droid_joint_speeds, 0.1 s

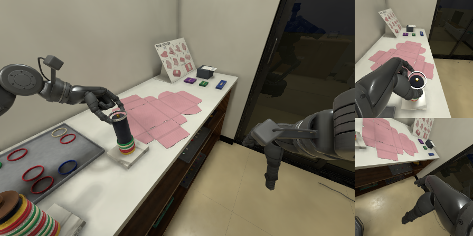R joints 98 55 -53 139 78 -108 75, 392 -194 977, 0 0 -100, 100 0 0, 96, tips 15 -12 123, 21 106 124, 4 106 125, -13 107 122, -28 104 102. L joints 94 59 -64 93 106 -63 31, 564 201 993, -15 -61 -78, -97 24 0, 36, tips 16 -11 124, 15 -81 125, 6 -44 67, -10 -41 59, -21 -41 53. Torso joints 172. Base. Camera 177 0 1266, 80 0 -60, 0 -100 0

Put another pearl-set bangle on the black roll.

[0.00, 0.00, 0.00, 0.00, 0.00, 0.00, 0.00, 0.00, 0.000, 0.000, 0.000, 0.000, 0.000, 0.000, 0.000, 0.000, 0.000, 0.000, 0.000, 0.000, 0.000, 0.000, 0.000, -0.15, 0.05, -0.11, 0.06, -0.02, 0.22, -0.09, 0.78, 0.000, 0.000, 0.000, 0.000, 0.000, 0.000, 0.000, 0.000, 0.000, 0.000, 0.000, 0.000, 0.000, 0.000, 0.000, 0.000, 0.000, 0.000, 0.00]
